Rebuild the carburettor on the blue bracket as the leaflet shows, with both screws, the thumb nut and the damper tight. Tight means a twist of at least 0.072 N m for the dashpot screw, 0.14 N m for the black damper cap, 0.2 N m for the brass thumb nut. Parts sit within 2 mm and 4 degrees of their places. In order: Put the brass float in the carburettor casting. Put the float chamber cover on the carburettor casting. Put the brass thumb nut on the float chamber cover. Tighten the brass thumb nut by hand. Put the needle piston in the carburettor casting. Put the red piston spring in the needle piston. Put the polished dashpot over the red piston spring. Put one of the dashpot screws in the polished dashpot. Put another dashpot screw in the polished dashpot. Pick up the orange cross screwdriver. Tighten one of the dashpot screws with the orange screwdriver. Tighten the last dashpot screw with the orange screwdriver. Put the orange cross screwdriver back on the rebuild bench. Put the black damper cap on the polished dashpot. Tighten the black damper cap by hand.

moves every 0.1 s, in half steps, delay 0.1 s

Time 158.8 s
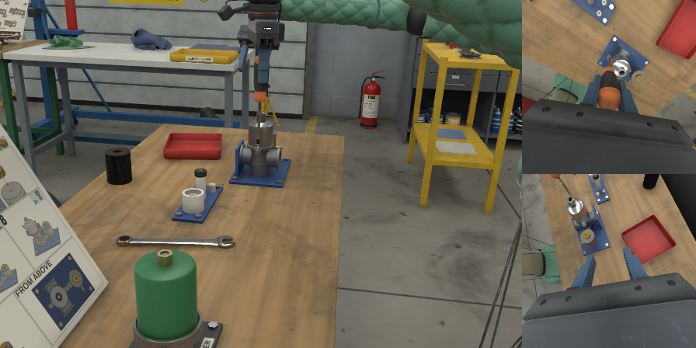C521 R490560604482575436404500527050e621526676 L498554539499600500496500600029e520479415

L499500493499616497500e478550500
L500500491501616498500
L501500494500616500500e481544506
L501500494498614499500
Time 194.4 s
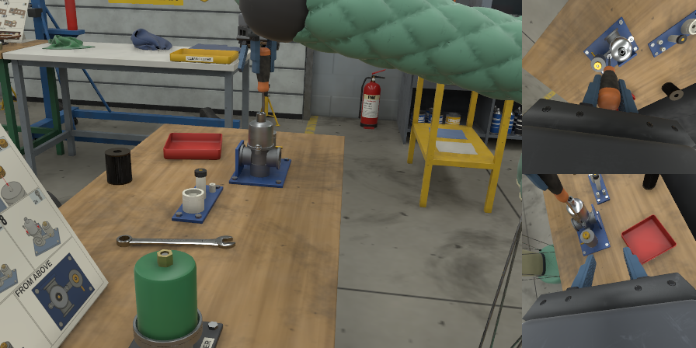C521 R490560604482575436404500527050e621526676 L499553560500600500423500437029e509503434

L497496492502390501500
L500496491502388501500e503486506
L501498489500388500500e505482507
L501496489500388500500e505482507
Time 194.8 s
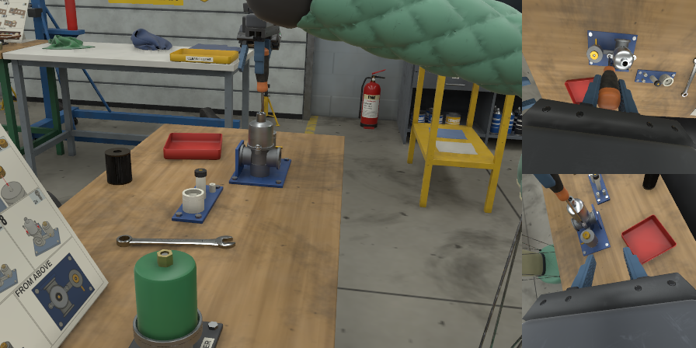C521 R490560604482575436404500527050e621526676 L498553559500600500491500400029e511497432

L503494490500388500500e506480505
L505496491500388500500e506478510
L506496492500388500500e508478511
L508496493500388500500e508478511
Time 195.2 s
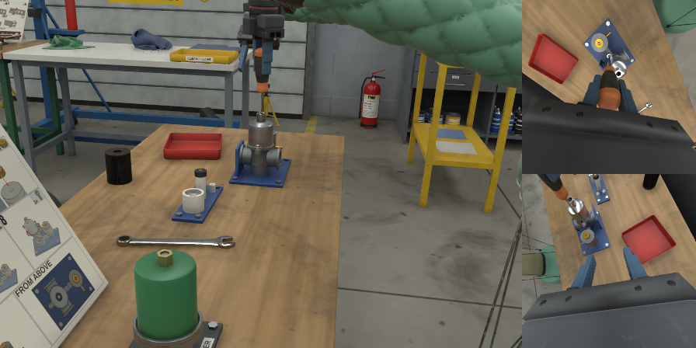C521 R490560604482575436404500527050e621526676 L498553558500600500567500426029e513490431

L507496495500388500500e509476514
L509496496500386500500e509476514
L509496496500388500500e510474516
L510496498500386500500e510474519
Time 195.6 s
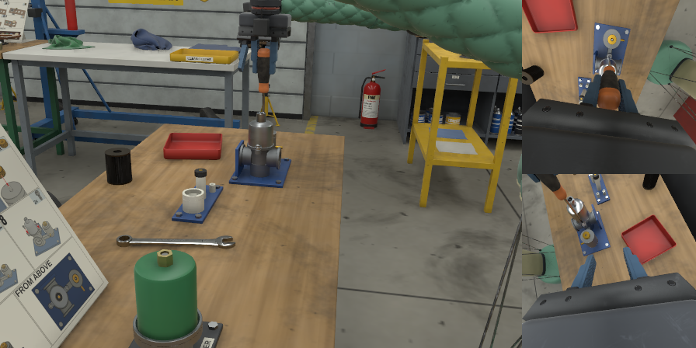C521 R490560604482575436404500527050e621526676 L500553557500600500600500498029e516483432

L509494500500388500500e513470523
L508496502500390500500e514472525
L506496501499388502500e516470526
L505496503501388503500e515470528
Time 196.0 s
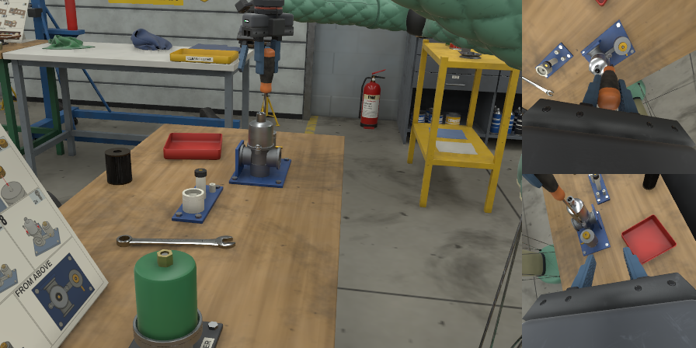C521 R490560604482575436404500527050e621526676 L501553557500600500577500564029e519476433

L504496505502386501500e516468531
L503496504502388501500
L501496503500386500500e522468536
L500496504500394500500
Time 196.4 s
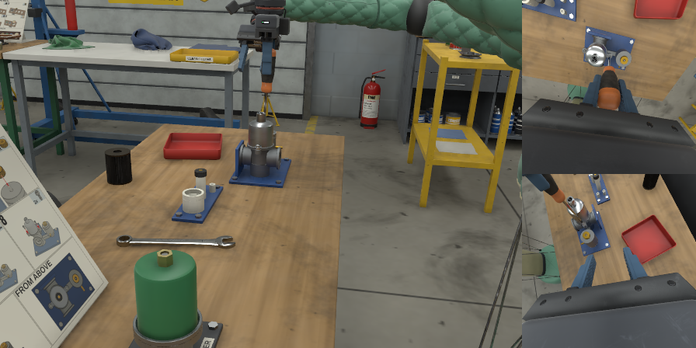C521 R490560604482575436404500527050e621526676 L502553559500600500505500600029e524467437

L500496504502406501500e519472537
L500498500502430501500
L501498498500462500500
L502498496500488500500
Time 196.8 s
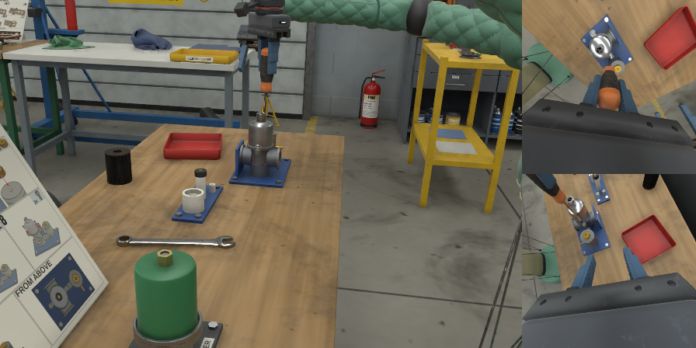C521 R490560604482575436404500527050e621526676 L501553560500600500439500579029e530459442

L502496496500498500500
L502496496
hold
L504500497500508500500
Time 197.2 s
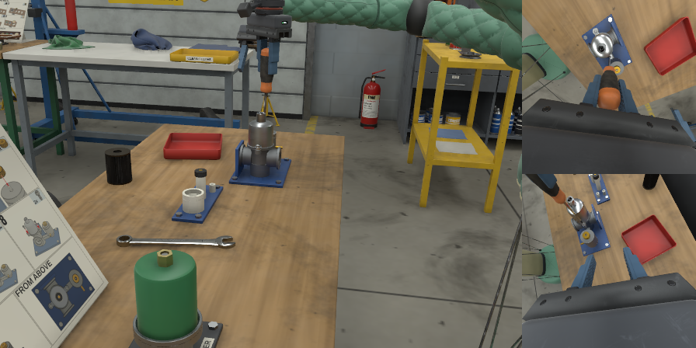C521 R490560604482575436404500527050e621526676 L501553560500600500437500578029e530458442

L504502497500518500500
L502502496500530500500e483526507
L503502495500542500500
L504502493500554500500
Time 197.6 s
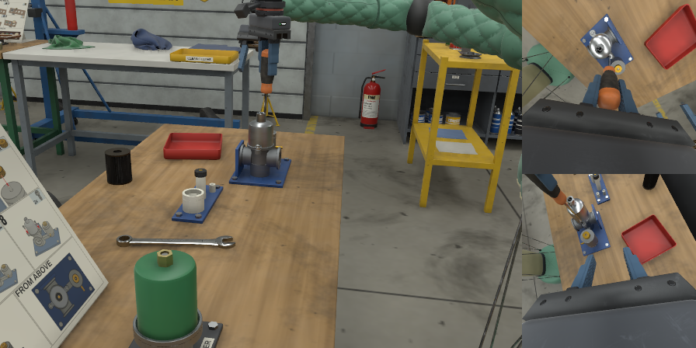C521 R490560604482575436404500527050e621526676 L502554560500600500455500589029e528461440

L504500493500564500500e475542501
L503500490499584497500e472548497
L501500489498604499500e467558494
L499500488498614499500e463564492
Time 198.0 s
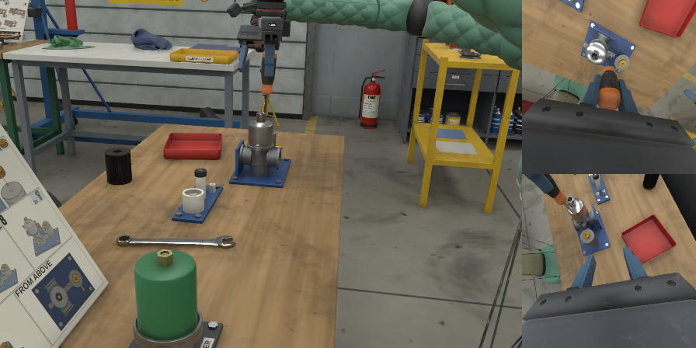C521 R490560604482575436404500527050e621526676 L502554559499600500513500599029e524468436

L497500489498616499500e467560494
L497500489499618497500e468562497
L496500491498616499500e472558501
L495500493498616499500e475556505
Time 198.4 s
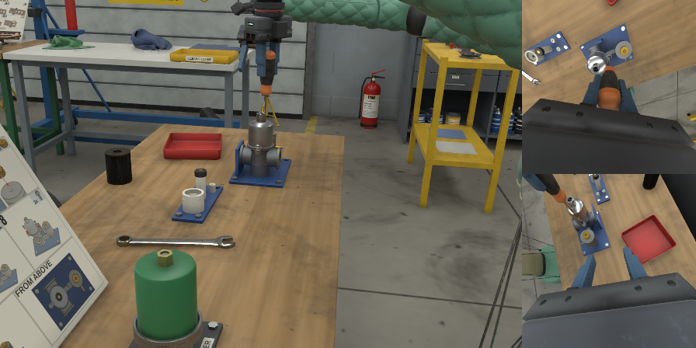C521 R490560604482575436404500527050e621526676 L501554557500600500583500555029e518478432

L494500495498614499500e477554506
L494500495500618500500e478552509
L495500497499618502500e479550510
L494500499499616502500
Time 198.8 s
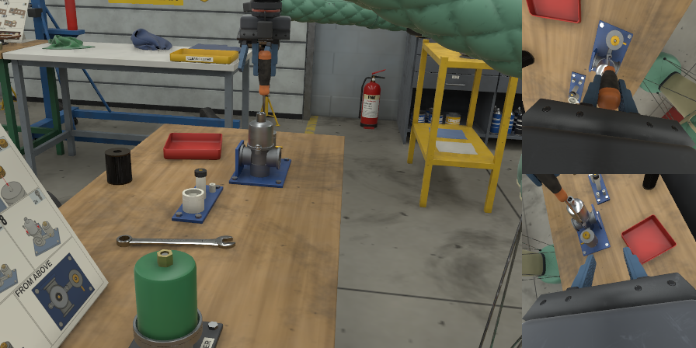C521 R490560604482575436404500527050e621526676 L499554557500600501597500474029e515487431

L495500502499616502500e482548518
L495500502500616500500
L496500503500618500500e486540522
L498500504500616500500
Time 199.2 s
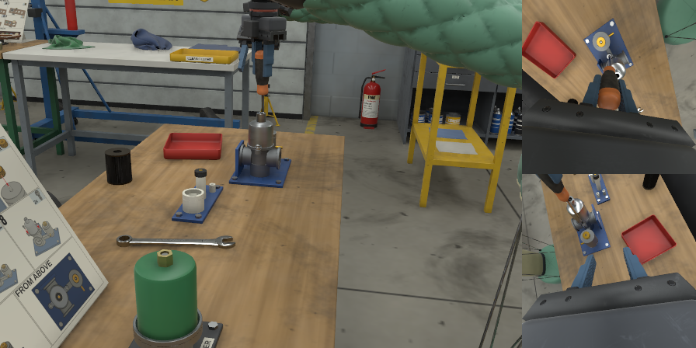C521 R490560604482575436404500527050e621526676 L498554558500600500554500416029e512493431

L502500505499616502500e489538521
L502500505500616500500e489536521
L503500506500618500500
L504500505500616500500e490536520
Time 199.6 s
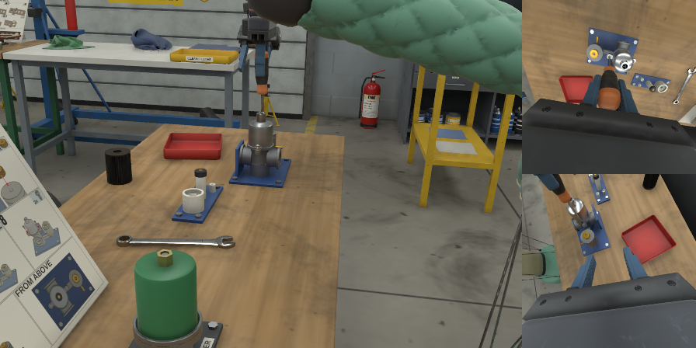C521 R490560604482575436404500527050e621526676 L498554560500600500463500407029e510501433

L507500504500612500500
L506500501500596500500e494528517
L506500501500572500500
L505500498500542500500
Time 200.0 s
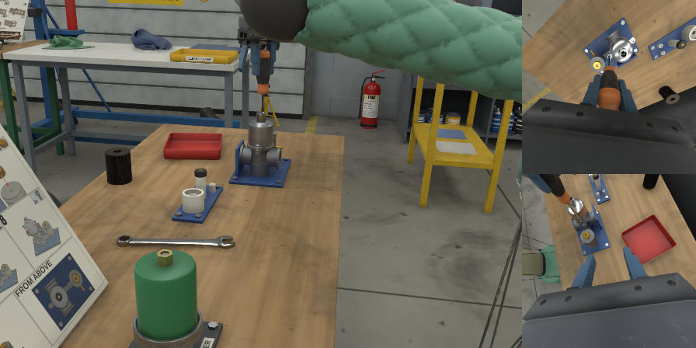C521 R490560604482575436404500527050e621526676 L499554561500600500412500452029e509505434

hold
hold
hold
L503494499
L501488498500496500500
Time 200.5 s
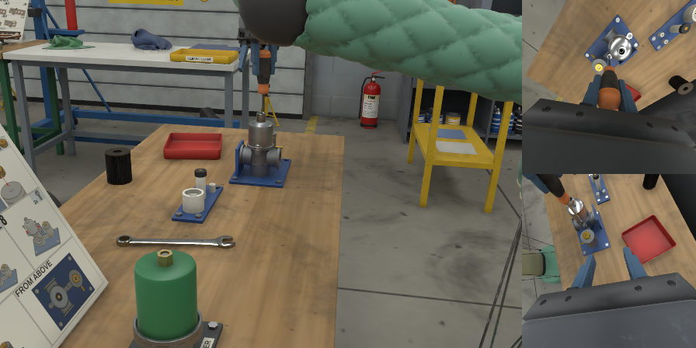C521 R490560604482575436404500527050e621526676 L499554561500600500409500458029e509506434

L501486498500474500500
L500490496500448500500e503490513
L499494493499420502500e504484509
L497494492499400502500
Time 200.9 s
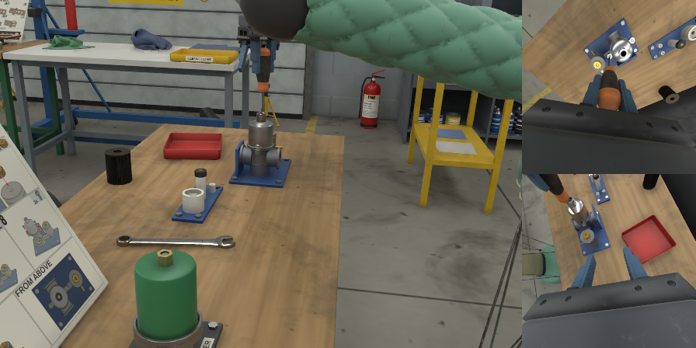C521 R490560604482575436404500527050e621526676 L498553560500600500429500430029e510502434

L497498492500390500500e503486506
L498496490502388501500
L501496489502388501500e505480503
L503496490500388500500e506480505
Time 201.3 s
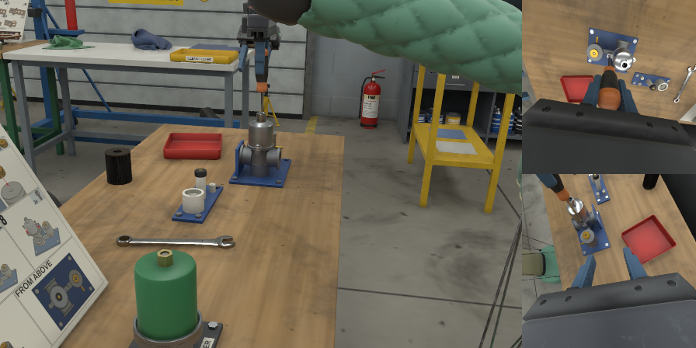C521 R490560604482575436404500527050e621526676 L498553559500600500491500400029e511498433

L503494490500386500500e507478508
L505496491500388500500e507480508
L506496489500388500500e507480508
L507496490500390500500e506480510
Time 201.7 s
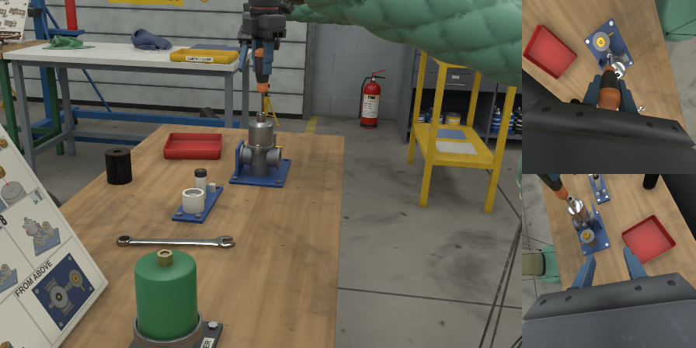C521 R490560604482575436404500527050e621526676 L499553557500600500574500432029e513490431

L508496493500386500500e508476511
L509498496500388500500e509476514
L511496497500390500500e511474517
L510496498500386500500e512472520
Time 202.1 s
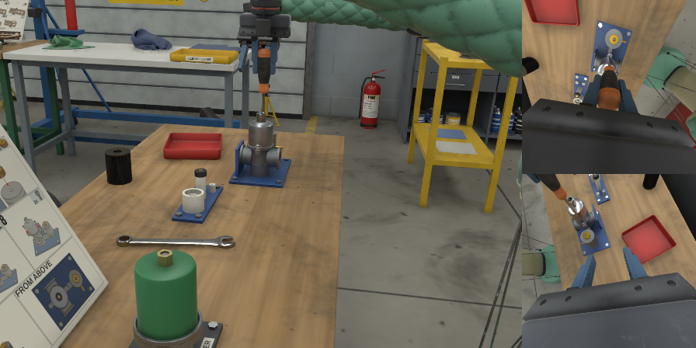C521 R490560604482575436404500527050e621526676 L500553557500600500600500508029e516483432

L509496500500386500500e513470523
L508496502502386501500e512470524
L508496502502386501500e514470525
L507494504500388500500e517470529
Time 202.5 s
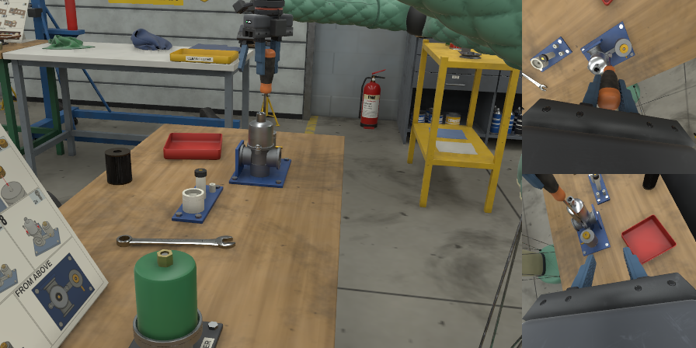C521 R490560604482575436404500527050e621526676 L502553558500600500562500578029e520474434

L504496505500388500500e518468534
L503496506500386500500
L502496505500388500500e520468535
L500496504500392500500
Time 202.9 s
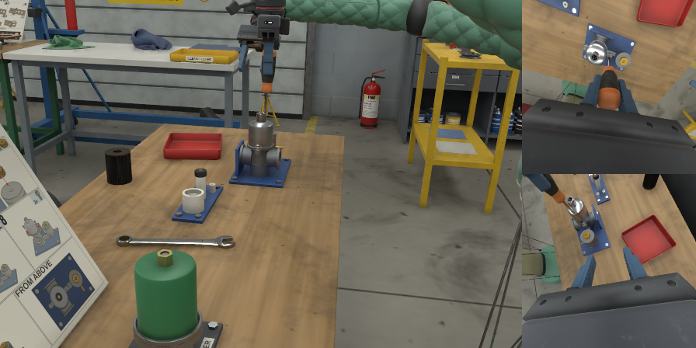C521 R490560604482575436404500527050e621526676 L502553559501600500485500599029e526465438

L499496502501408503500e519472537
L500498500501432503500
L501498498500460500500
hold
